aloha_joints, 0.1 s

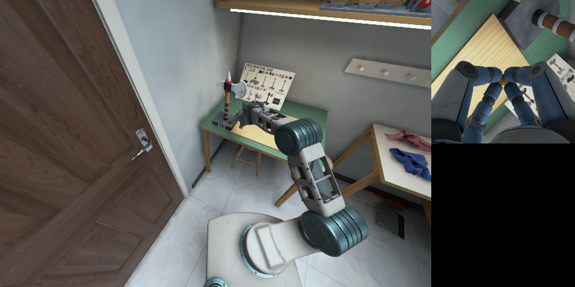R joints 77 -99 50 67 19 28 32, 723 -17 161, 61 -7 -79, 71 -39 58, 12, tips 0 -15 157, 15 0 157, 0 16 157, -15 0 157. Torso joints 586. Base. Camera 17 163 773, 64 0 -77, 0 -100 0
[1.337, -1.721, 0.865, 1.164, 0.334, 0.488, 0.558, 0.07, 0.000, -0.015, 0.157, 0.015, 0.000, 0.157, 0.000, 0.016, 0.157, -0.015, 0.000, 0.157, 0.586, 0.000, 0.000, 0.000]

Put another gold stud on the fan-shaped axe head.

[1.333, -1.843, 0.896, 1.164, 0.544, 0.318, 0.832, 0.00, 0.000, -0.014, 0.156, 0.012, 0.000, 0.156, 0.000, 0.012, 0.156, -0.012, 0.000, 0.156, 0.586, 0.000, 0.000, 0.000]
